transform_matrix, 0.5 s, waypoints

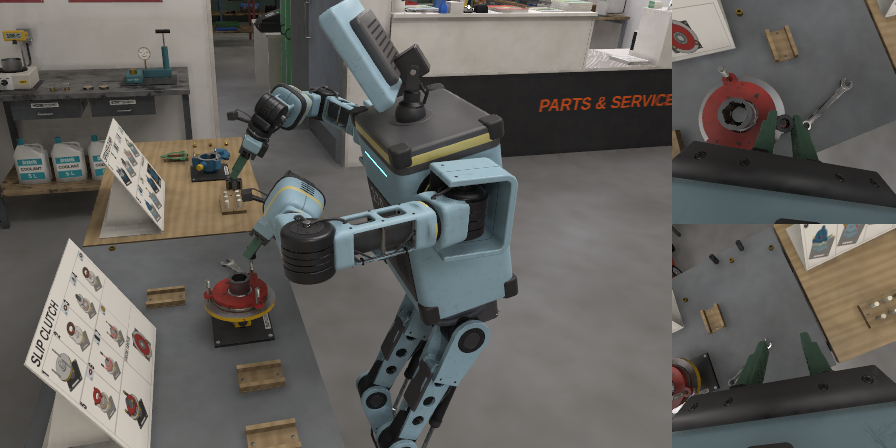R 425 -360 254, 50 -11 -86, -21 -98 0, 45. L 421 -36 169, 47 -27 -84, -50 -87 0, 21. Base. Camera 535 1213 855, -23 -87 -44, -97 24 2
right matrix: 0.840 -0.207 0.502 0.425 -0.177 -0.978 -0.108 -0.360 0.513 0.001 -0.858 0.254; gripper: 0.045
left matrix: 0.726 -0.500 0.472 0.421 -0.420 -0.866 -0.272 -0.036 0.545 -0.001 -0.839 0.169; gripper: 0.021
base: 0.000 0.000 0.000

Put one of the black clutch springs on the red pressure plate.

right matrix: 0.840 -0.207 0.502 0.425 -0.177 -0.978 -0.107 -0.360 0.513 0.001 -0.858 0.254
left matrix: 0.725 -0.501 0.473 0.423 -0.420 -0.866 -0.273 -0.038 0.547 -0.001 -0.837 0.147; gripper: 0.015
